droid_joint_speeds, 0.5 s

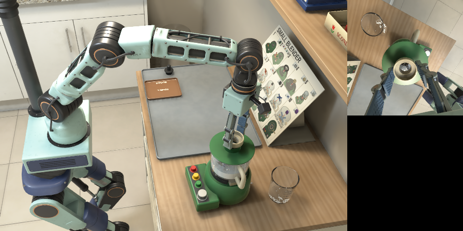R joints 38 34 24 63 -15 86 32, 547 -243 259, -2 -3 -100, -75 -66 3, 56. Torso joints 336. Base. Camera 246 -964 1080, 12 71 -70, 99 -16 0

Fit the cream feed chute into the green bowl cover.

[-0.03, 0.01, -0.02, 0.03, -0.04, -0.02, 0.02, 0.66, 0.000, 0.000, 0.000, 0.000]
